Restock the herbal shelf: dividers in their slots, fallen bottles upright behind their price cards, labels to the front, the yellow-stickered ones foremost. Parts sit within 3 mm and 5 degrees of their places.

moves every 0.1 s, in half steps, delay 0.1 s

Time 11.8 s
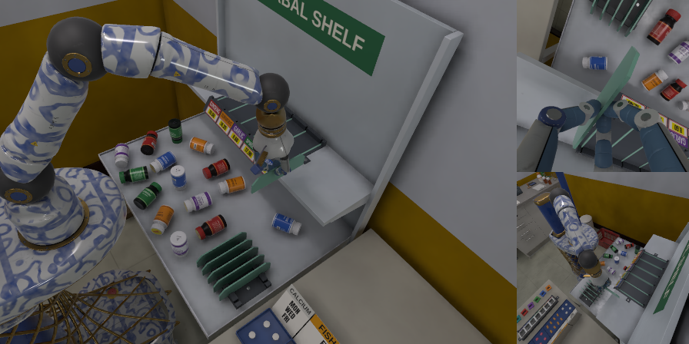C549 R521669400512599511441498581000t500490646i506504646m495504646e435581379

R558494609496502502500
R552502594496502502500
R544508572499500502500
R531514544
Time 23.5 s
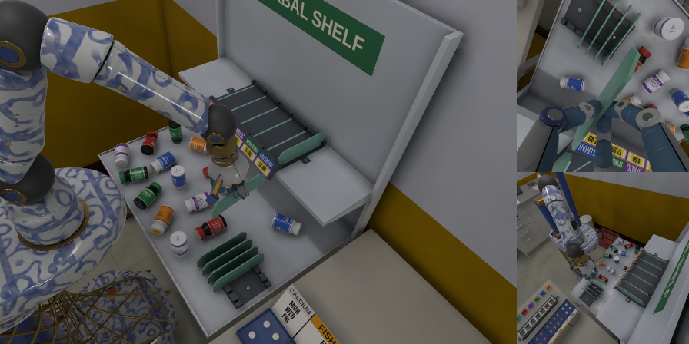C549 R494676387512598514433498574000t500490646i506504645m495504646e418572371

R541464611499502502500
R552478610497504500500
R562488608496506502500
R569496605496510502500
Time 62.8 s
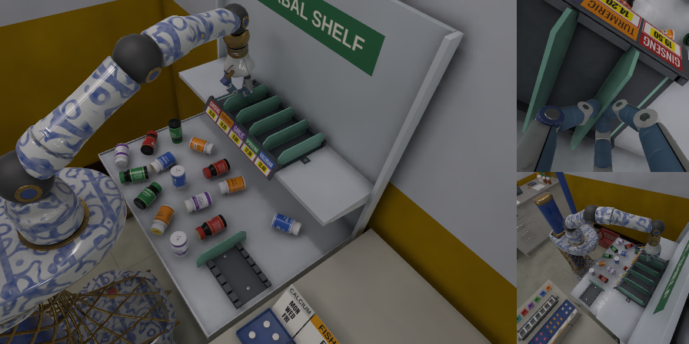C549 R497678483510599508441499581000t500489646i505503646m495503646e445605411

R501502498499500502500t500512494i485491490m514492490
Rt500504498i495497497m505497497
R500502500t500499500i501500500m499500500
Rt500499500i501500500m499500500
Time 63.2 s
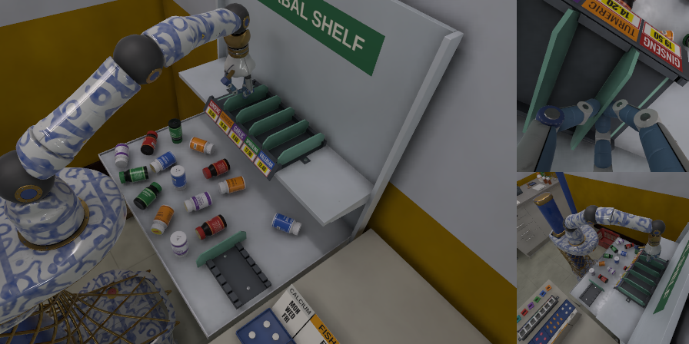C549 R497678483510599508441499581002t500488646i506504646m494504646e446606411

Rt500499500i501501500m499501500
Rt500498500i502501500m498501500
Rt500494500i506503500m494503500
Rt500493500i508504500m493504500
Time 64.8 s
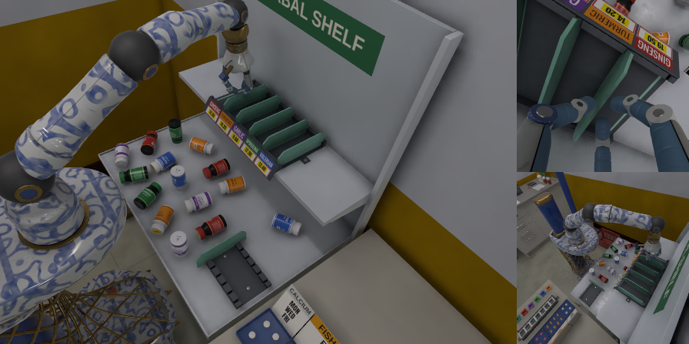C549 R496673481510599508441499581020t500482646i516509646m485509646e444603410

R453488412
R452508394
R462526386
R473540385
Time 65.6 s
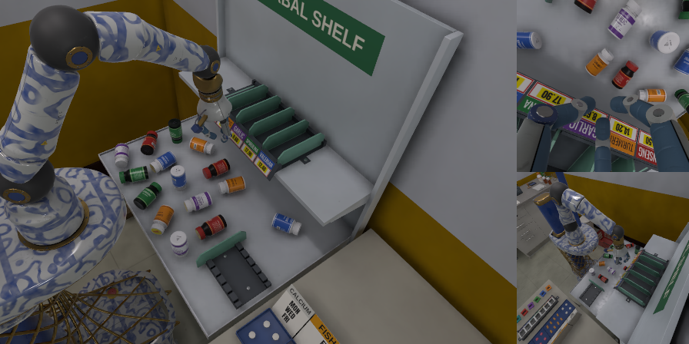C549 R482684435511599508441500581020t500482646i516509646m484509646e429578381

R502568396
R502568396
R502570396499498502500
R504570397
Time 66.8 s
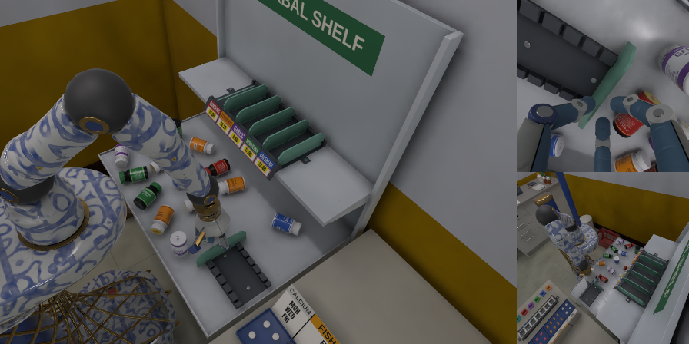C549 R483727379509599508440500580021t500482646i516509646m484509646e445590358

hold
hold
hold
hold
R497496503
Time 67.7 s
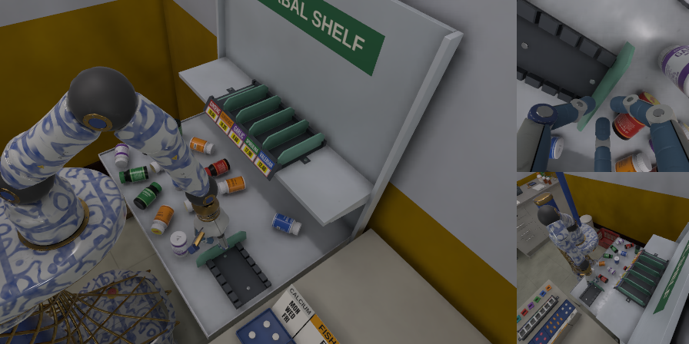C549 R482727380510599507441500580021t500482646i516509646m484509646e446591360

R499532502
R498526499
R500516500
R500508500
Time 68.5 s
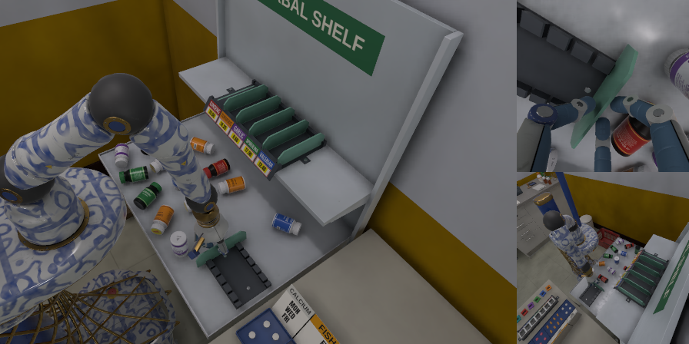C549 R482734380510599507441500580020t500482646i516509646m485509646e451595363

Rt500505500i496498500
Rt500505500i496497500m504498500
Rt500505500i496497500m504498500
Rt500499500i496497500
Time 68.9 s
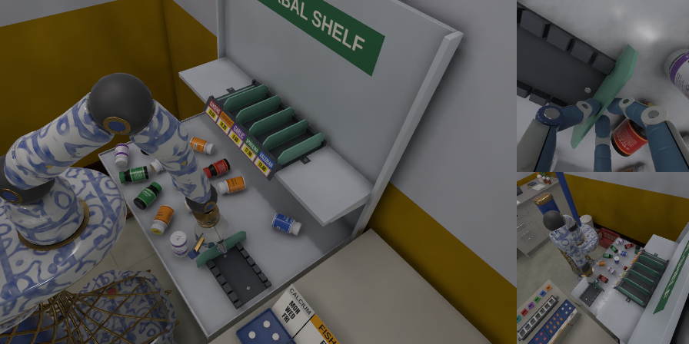C549 R482734380510599507441500580010t500488647i511507647m488507646e451595364

Rt500499500i496497500m504498500
Ri500500499m504498500
Ri501501500m504497500
Rm504497500
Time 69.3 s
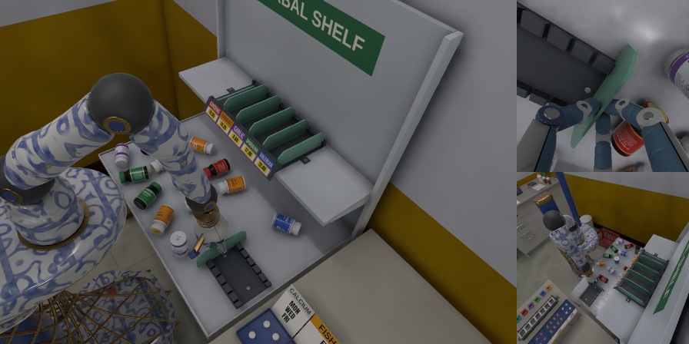C549 R482734380510599507441500580007t500486647i509505646m492505647e451595364

Rt500502499i499499500m501499499
Rt500508496i491495495m508495494
Rt500514493i484491490m515491489
Rt500517491i481489487m519489486
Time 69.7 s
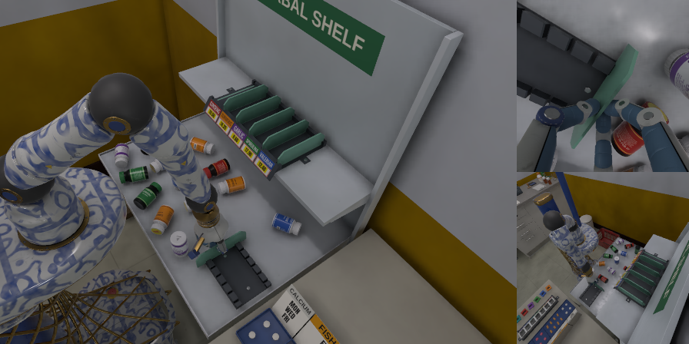C549 R482734380510599507441500580002t500488646i507504646m494504646e451595364

R500498500m518489487
R500486500t500515492
R499466502
R499436504
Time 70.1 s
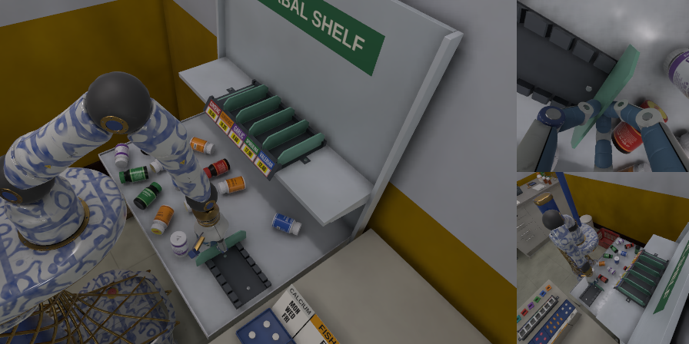C549 R482732380510599507441500580000t500489646i506504645m495504645e450595363

R496408507
R490392525503500500500
R483386546504500498500
R475392568504498498500
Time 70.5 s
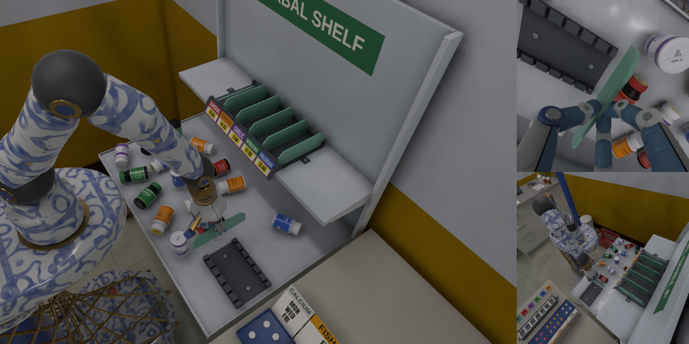C549 R481712384511599508441500581000t500489646i506504645m495504645e437583358

R471398582504498498500
R469404591506498499500
R470410594506498499500
R471414598507498498500
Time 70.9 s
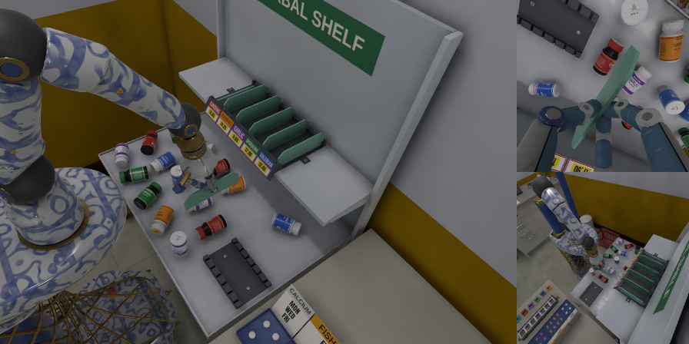C549 R475689402513599510440500580000t500489646i506504645m495504645e418572364

R473418602507498498500
R477420608506498499500
R481426611506498499500
R490436616
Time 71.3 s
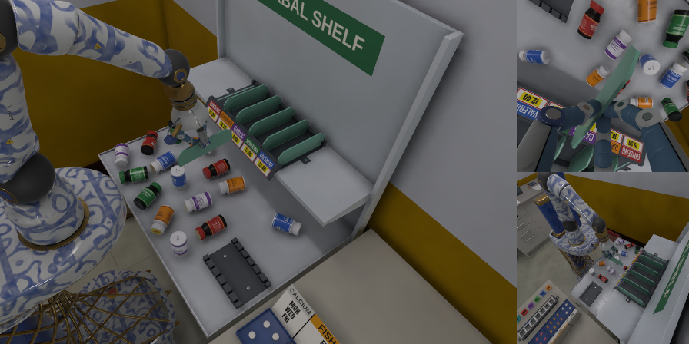C549 R470671425515598513439499579000t500489646i506504645m495504645e407568371

R498444622
R508460626
R517474628500500503500
R526492630497502503500
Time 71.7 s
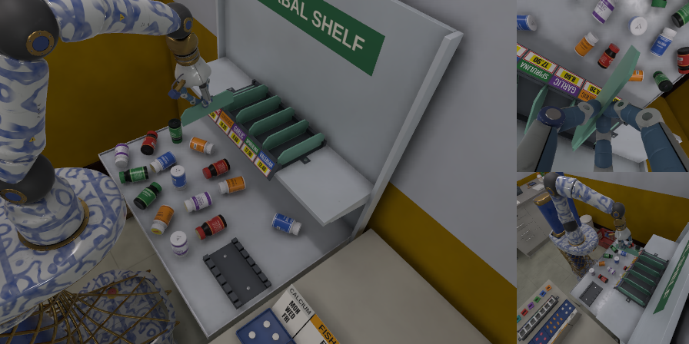C549 R471660452515598514439498579000t500489646i506504645m495504645e417572377

R533508627496502502500
R538520627496502502500
R543530621495502503500
R541536601496502502500
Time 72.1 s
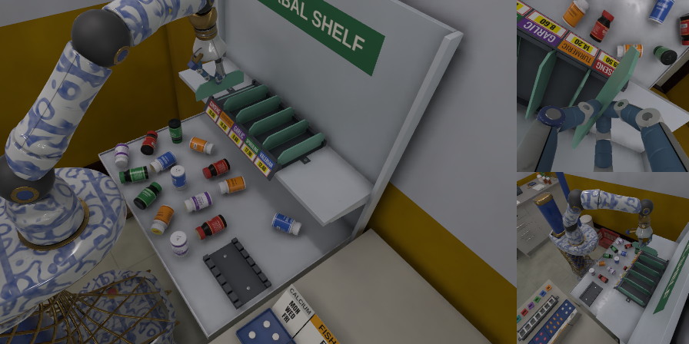C549 R479663480512599509440500580000t500489646i506504645m495504645e436587398

R538536580499502502500
R530530548500500500500
R522524523
R512512507501500498500
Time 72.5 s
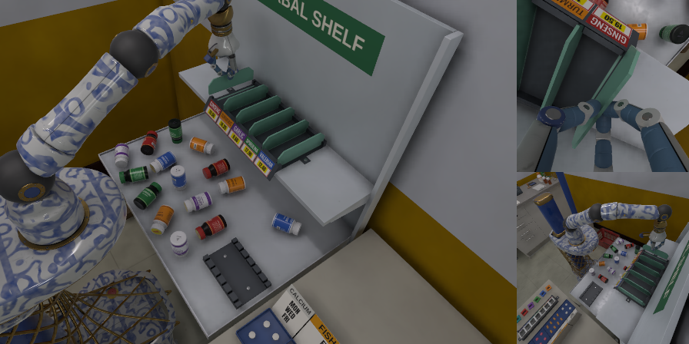C549 R486670495510599506441501581000t500489646i506504645m495504645e441608418

hold
R500500500501500498500
hold
hold
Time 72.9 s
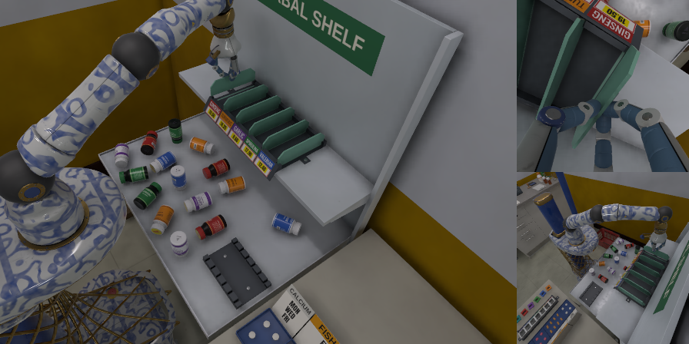C549 R486671496511599506441501581000t500489646i506504645m495504645e442610420

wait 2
R502500501
R505502504504500498500
R506506505507500498500
R505506504507500498500
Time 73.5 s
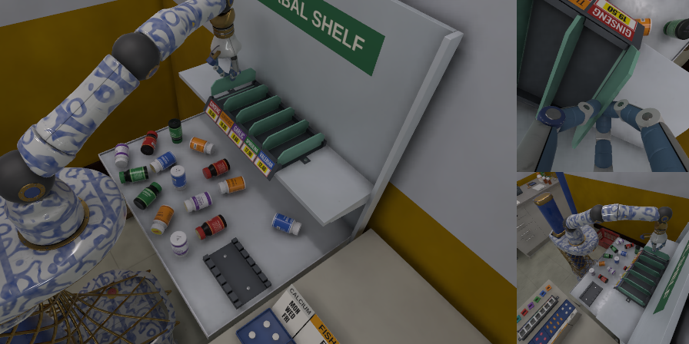C549 R487671496511599508441500581000t500489646i506504645m495504645e442609419

R503506503504500498500
R500508500
R498508499501500498500
R500506497
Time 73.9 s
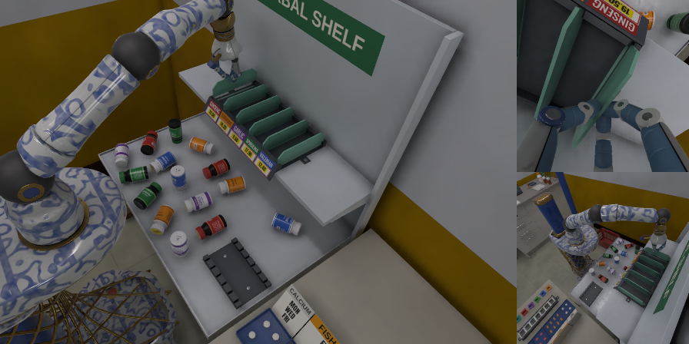C549 R488673497512599511441499581000t500489646i506504645m495504645e442608418

R498506496501500498500
R497506497
R498506499499500502500
R500506500
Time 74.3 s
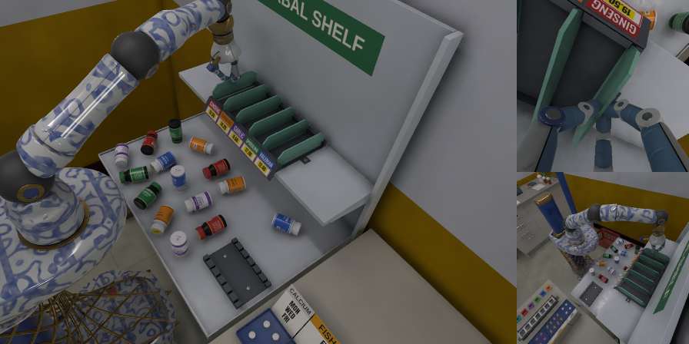C549 R487675496513598512441499581000t500489646i506504645m495504645e442607416

R500508503497500503500
R502510501497500503500
R503510503497500503500
R504506501497500503500
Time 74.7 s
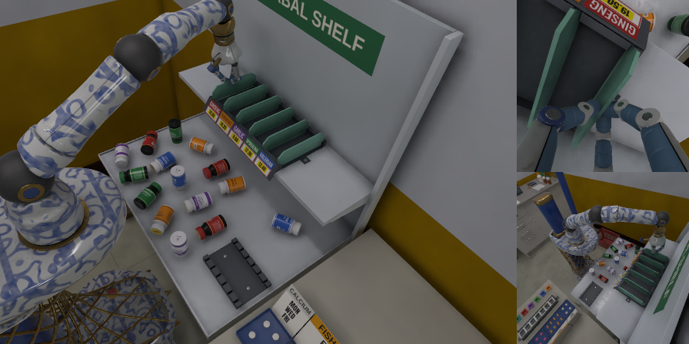C549 R488677497511599510441499581000t500489646i506504645m495504645e443609418

R502504501
hold
hold
Rt500510495i489493493m512493492
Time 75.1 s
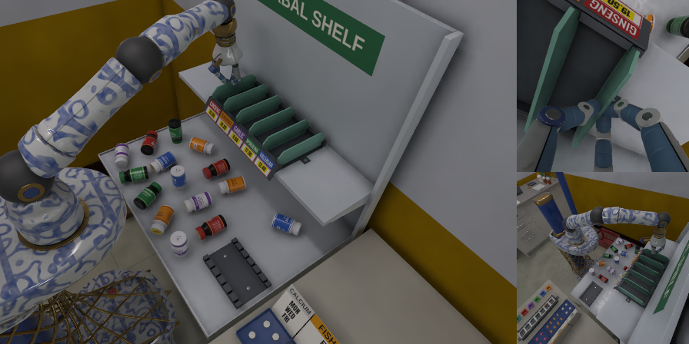C549 R488678497510599509441499581000t500489646i506504645m495504645e443611419

Rt500502499i497498499m503498499
Rt500499500i501500500m499500500
Rt500499500i501501500m499501500
Rt500499499i501501499m498501499
Rt500498499i502501499
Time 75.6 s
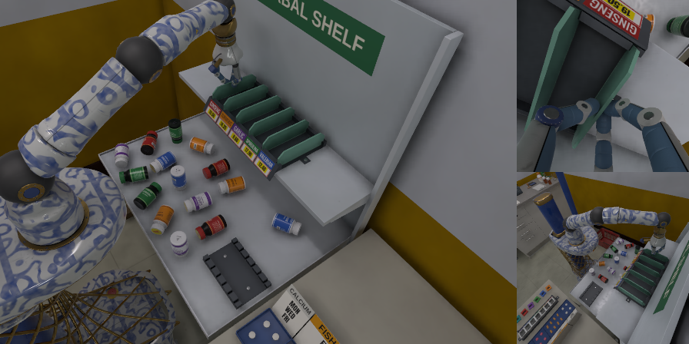C549 R488678497510599509441499581005t500487647i508505646m494505646e443611419

Rt500494500i506503500m492504500
Rt500494500i506503501m491504501
Rt500497500i506503501m493503501
hold
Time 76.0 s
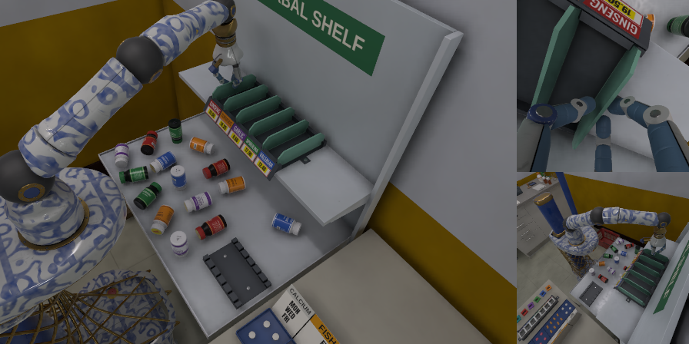C549 R488678497510599509441499581018t500481646i513508646m486509646e443612419

Rt500501501i502501501
hold
hold
hold
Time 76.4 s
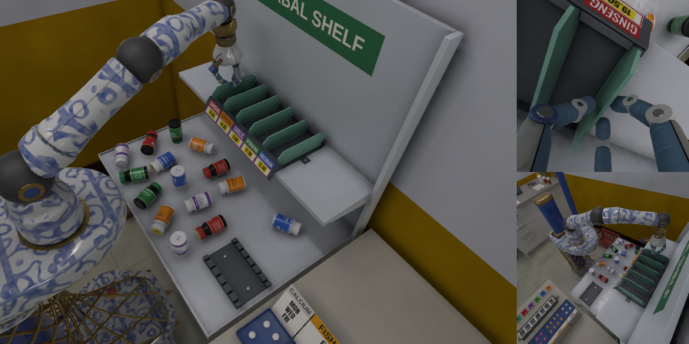C549 R488678497510599509441499581021t500482647i516509647m484509646e443612419

hold
hold
hold
hold
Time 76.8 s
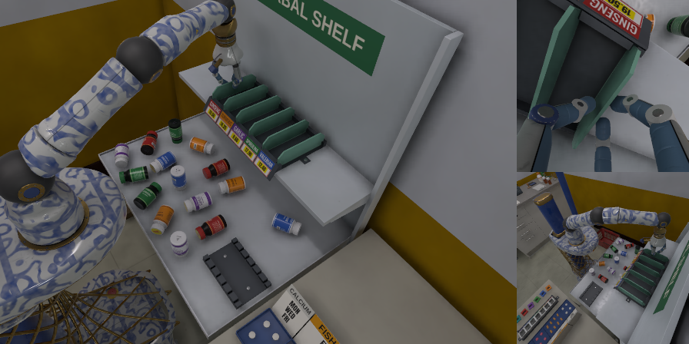C549 R488678497510599509441499581021t500482647i516509647m484509646e443612419

hold
hold
hold
R500488500
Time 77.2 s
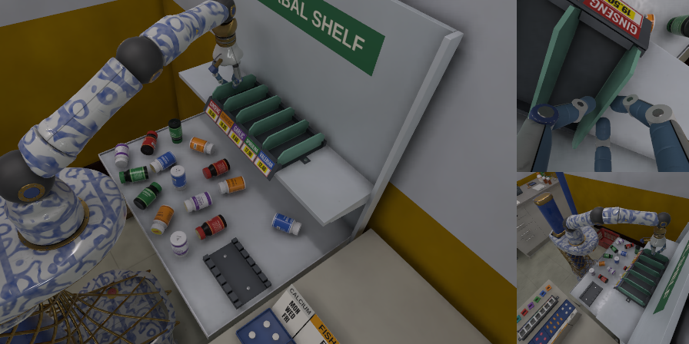C549 R488678497510599509441499581021t500482647i516509647m484509646e443612419

R500474500502500501500
R487462497507498504500
R465458495516496505500e506452448
R434466490525494507500e502426419
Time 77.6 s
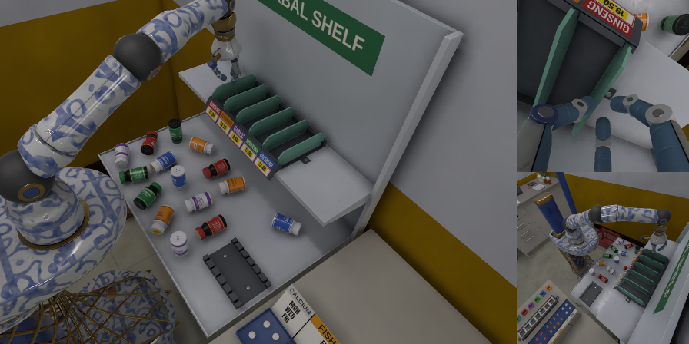C549 R486672497508599513441494580021t500482647i516509647m484509646e443609418

R402480487531492507500
R383506485532490505500
R379534484530488501500
R386560484527486499500
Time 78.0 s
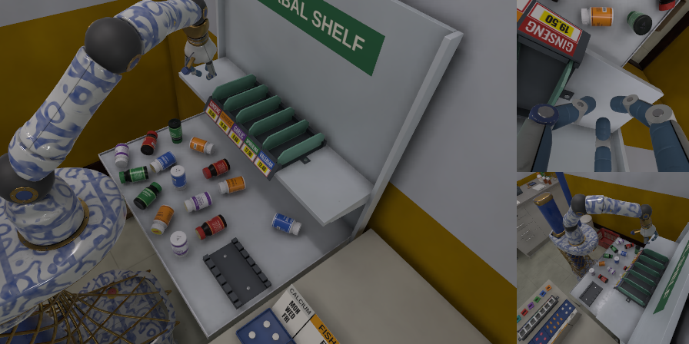C549 R464670495504593535436475573021t500482647i516509647m484509646e440592400

R395576483524486496500
R403590485518486494500
R409596488515486491500
R416594488510488490500
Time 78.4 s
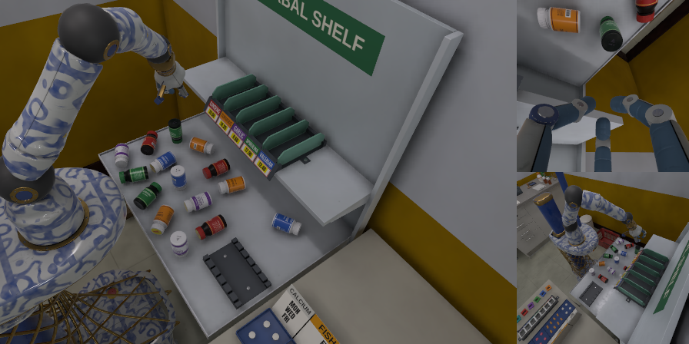C549 R441688493504586550427468561021t500482647i516509647m484509646e432584396

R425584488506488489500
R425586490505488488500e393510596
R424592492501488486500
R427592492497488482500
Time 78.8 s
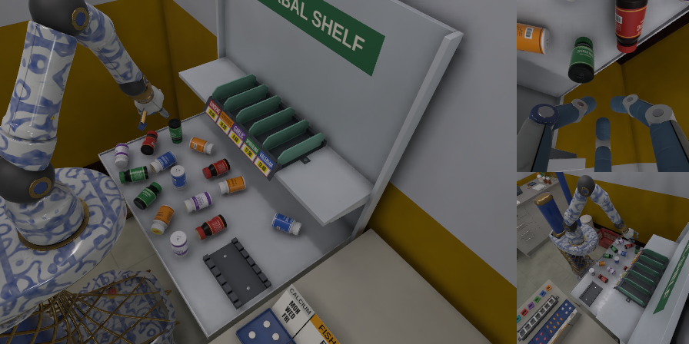C549 R424708490505583555420471552021t500482647i516509647m484509646e413584414

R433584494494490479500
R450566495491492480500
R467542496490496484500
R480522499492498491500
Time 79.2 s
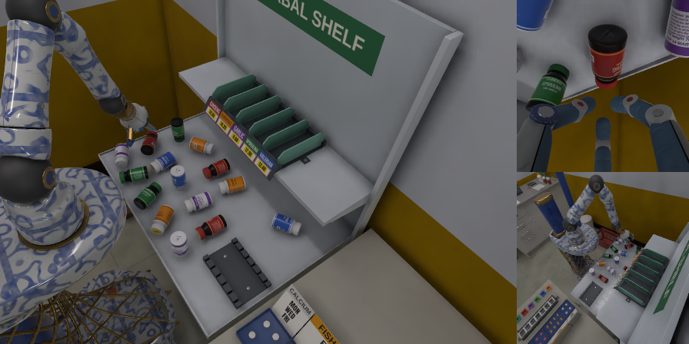C549 R411724489513585552413485546021t500482647i516509647m484509646e391594432

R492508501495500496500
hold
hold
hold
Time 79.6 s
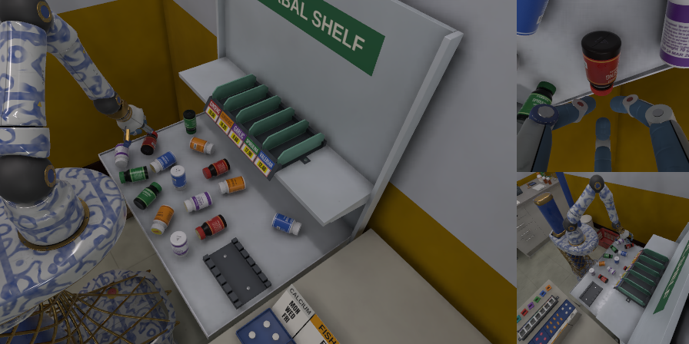C549 R410726489515586549412489547021t500482647i516509647m484509646e385596434

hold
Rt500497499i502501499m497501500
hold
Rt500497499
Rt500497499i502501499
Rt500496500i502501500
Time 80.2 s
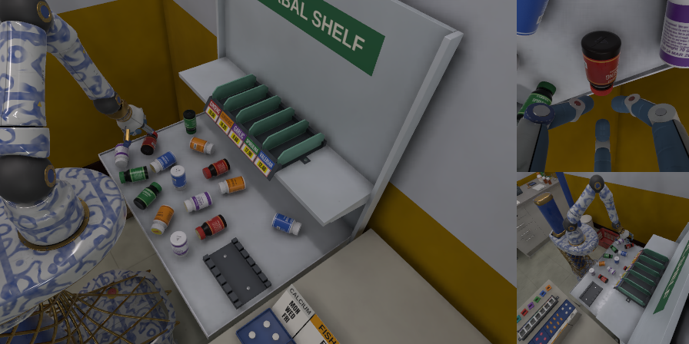C549 R410726489515586549412489547025t500479646i517510646m482510646e385596434

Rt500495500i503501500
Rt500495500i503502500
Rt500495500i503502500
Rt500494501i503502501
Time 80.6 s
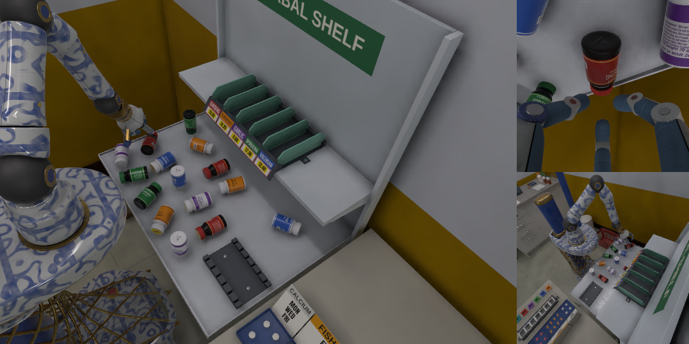C549 R410726489515586549412489547031t500473646i520511646m482510646e385596434

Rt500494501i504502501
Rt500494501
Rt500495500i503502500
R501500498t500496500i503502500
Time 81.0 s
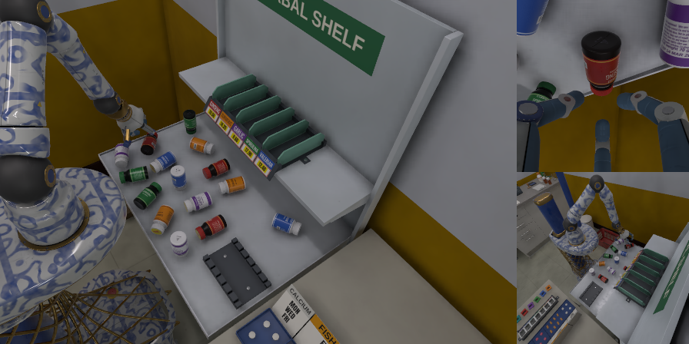C549 R410726489515586549412489547039t500466647i524514646m482510646e385596434

R506500499496498505500i503502500
R514498501493496512500i503502500
R534494502489504520500i503502500
R556490502487518525500i503502500
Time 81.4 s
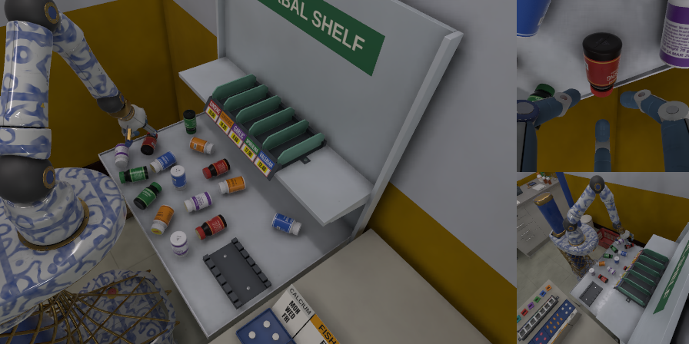C549 R411726489511588547412487546044t500462647i527516646m482510646e391595433

R575490500485538524500i503502500
R587492501485554519500i503502500
R584496499487562510500
R576500495489566501500
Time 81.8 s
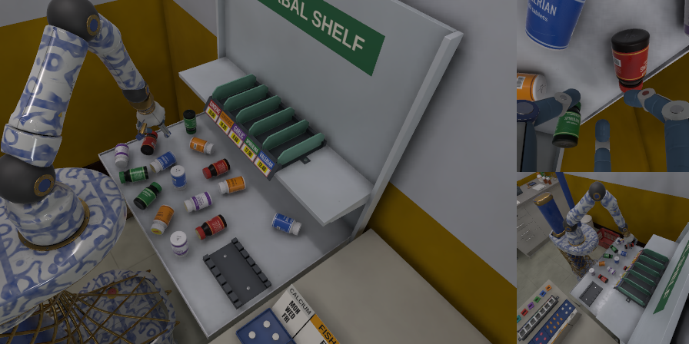C549 R427724489507593535431479570047t500462647i531518646m482510646e413595428

R571498496489570494500i501500500
R565496496492572488500
R561498495494572482500
R555498499496572479500
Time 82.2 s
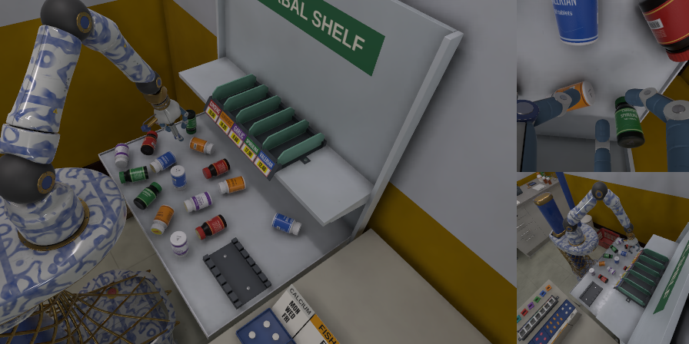C549 R443724487524595519475487596048t500462647i532519646m481510646e404598434

R548498501499570476500
R544500503502570473500
R539502503504568473500
R533504504506566471500
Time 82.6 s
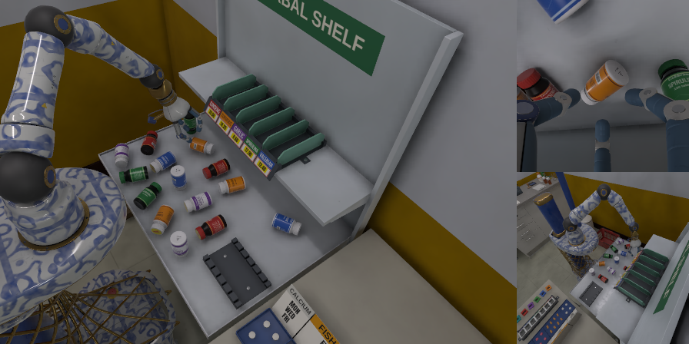C549 R455724486544590499527488595048t500462647i532519646m481510646e387611444

R525506505507560472500
R517506504509548476500
R512504502508532484500
R506502499505520491500
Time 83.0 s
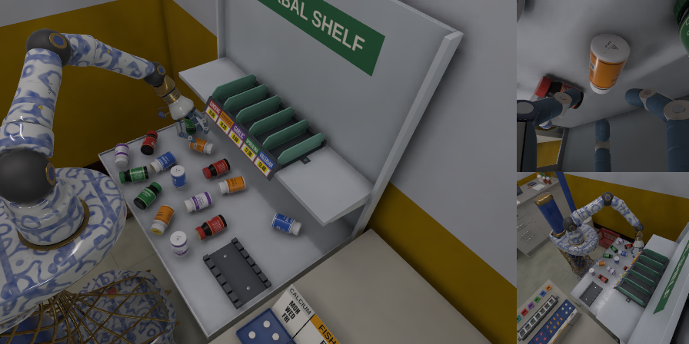C549 R461725486556580480562474574048t500462647i532519646m481510646e379628451

R501500498504510495500
R500500500
hold
hold
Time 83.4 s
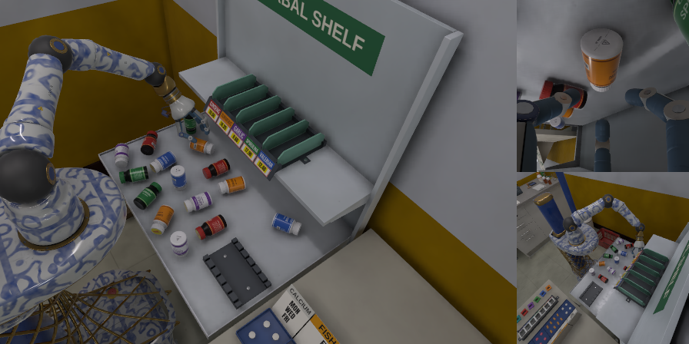C549 R462725486558578478568469567048t500462647i532519646m481510646e378632452

R509502495498498499500
R520504488498498496500
R532508483499496494500
R543512479501496493500
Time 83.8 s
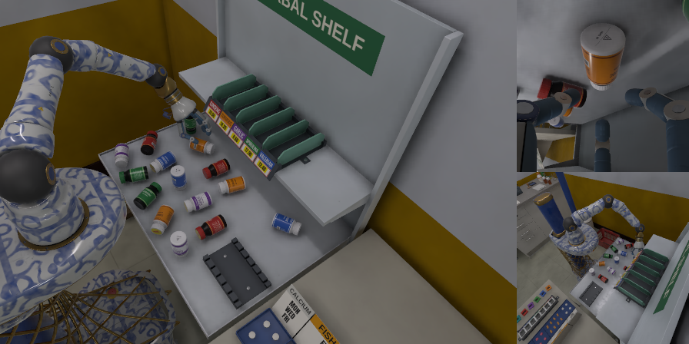C549 R464725485559577477567469567048t500462647i532519646m481510646e378632452

R542510483
R534508489
R511518499500502503500
R489530507501504506500
